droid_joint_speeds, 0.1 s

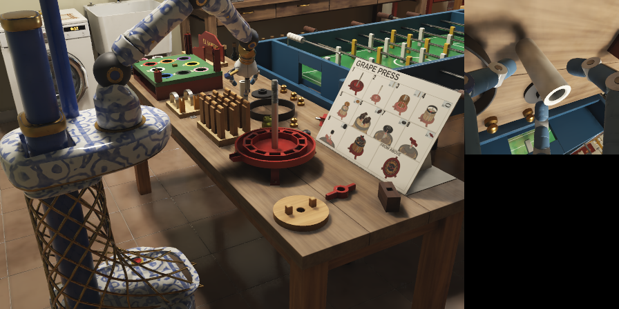R joints 8 49 24 89 17 32 -77, 621 195 83, 17 47 -86, 30 81 50, 63, tips 0 -40 147, 34 20 147, -34 20 147. Torso joints 516. Base. Camera -286 -1427 707, 41 80 -45, 88 -48 -4

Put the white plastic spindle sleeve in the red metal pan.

[0.00, 0.00, 0.00, 0.00, 0.00, 0.00, 0.00, 0.57, 0.000, 0.000, 0.000, -0.041, -0.017, 0.002, 0.041, -0.023, 0.002, 0.000, 0.000, 0.000, 0.00]
